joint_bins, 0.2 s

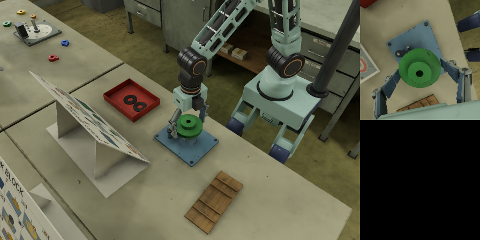R joints 28 16 13 114 -5 50 -91, 436 -120 88, 1 -1 -100, -98 19 -1, 113. Torso joints 300. Base. Camera 933 298 835, -49 -46 -74, -68 73 0

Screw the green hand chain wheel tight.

142 129 142 128 124 129 51 209 128 128 128 128
